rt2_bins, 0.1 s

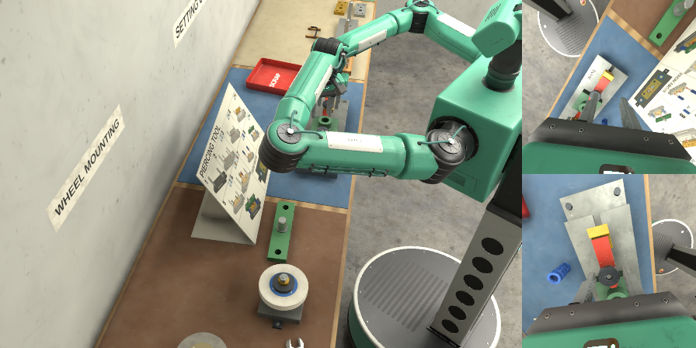R 559 11 988, 0 0 -100, -90 -43 0, 50. L 459 205 1114, 0 -1 -100, 58 81 0, 40. Base. Camera -212 1231 2056, 47 -53 -71, -75 -67 0

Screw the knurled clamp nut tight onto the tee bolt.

0 128 128 128 128 128 173 138 128 128 128 128 128 128 161 128 128 128
